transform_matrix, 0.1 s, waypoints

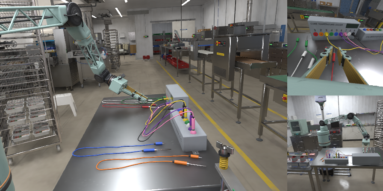R 820 -594 67, -25 -83 -50, -96 29 0, 22. Base. Camera -520 -578 473, 96 -1 -27, -3 -100 -6
matrix: -0.143 -0.957 -0.252 0.820 -0.478 0.289 -0.829 -0.594 0.867 0.002 -0.499 0.067; gripper: 0.022
base: 0.000 0.000 0.000

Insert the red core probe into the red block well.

matrix: -0.143 -0.958 -0.250 0.820 -0.479 0.288 -0.829 -0.599 0.866 0.001 -0.500 0.052
